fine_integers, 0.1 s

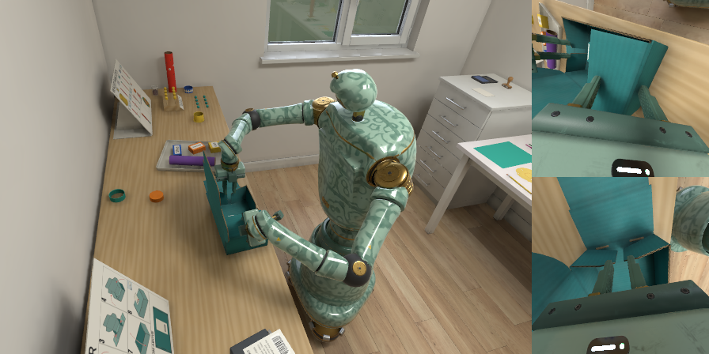R 536 -123 81, 1 0 -100, -100 0 -1, 25. L 533 109 95, 0 -65 -76, -2 76 -65, 67. Base. Camera 792 873 972, -30 -72 -62, -94 33 6
53580,-12279,8142,-22138,22189,-158,2536,53313,10857,9483,344,-29337,10913,6695,0,0,0

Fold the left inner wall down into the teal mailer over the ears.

53528,-12406,7646,-22154,22214,-138,2632,53354,10331,8685,303,-30383,7355,6489,-4,9,4
